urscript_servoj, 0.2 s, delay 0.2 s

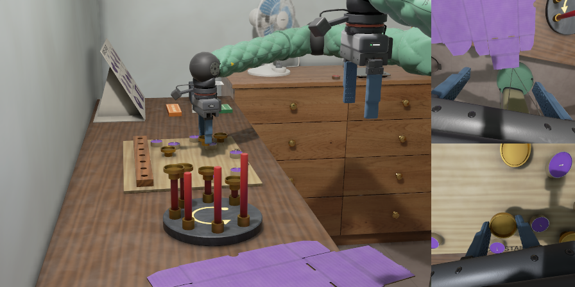R joints 91 65 -96 106 -91 85 -153, 738 -422 69, 0 0 -100, 24 -97 0, 44. L joints 109 67 -82 132 113 -103 68, 517 291 325, 0 0 -100, 0 -100 0, 110. Torso joints 576. Base. Camera 843 1270 548, -8 -96 -28, -100 8 0
servoj([1.5864, 1.1382, -1.6714, 1.8495, -1.5922, 1.4831, -2.6766]) # right
rq_move(153) # right
servoj([1.9009, 1.1756, -1.4356, 2.3119, 1.9641, -1.8013, 1.1919]) # left
rq_move(0) # left
set_torso([0.576])
set_base([0.000, 0.000, 0.0000])

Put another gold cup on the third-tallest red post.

servoj([1.6343, 1.0146, -1.6696, 1.8685, -1.5555, 1.5171, -2.5364]) # right
rq_move(176) # right
servoj([1.9017, 1.1755, -1.4350, 2.3117, 1.9650, -1.8018, 1.1921]) # left
set_base([0.000, 0.000, -0.0003])
